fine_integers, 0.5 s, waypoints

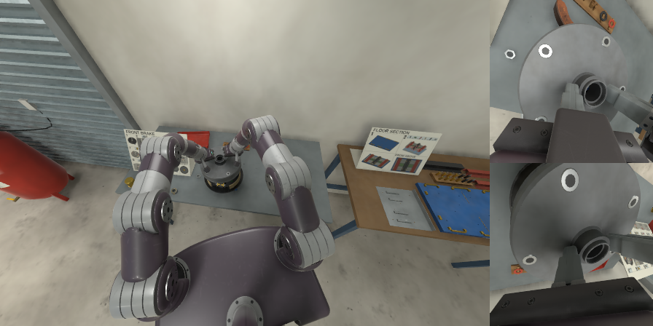R 610 -63 241, 30 36 -88, -13 93 33, 0. L 611 21 241, 31 -34 -89, -10 -94 33, 0. Base. Camera 24 -19 990, 57 -15 -81, -25 -97 0
60977,-6276,24144,-1002,27684,5071,0,61146,2085,24123,27548,-645,4655,0,0,0,0

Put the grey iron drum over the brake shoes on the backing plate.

61314,-5587,25116,-981,27443,5534,25,61277,1219,25098,27192,-800,4755,5,1,-8,3
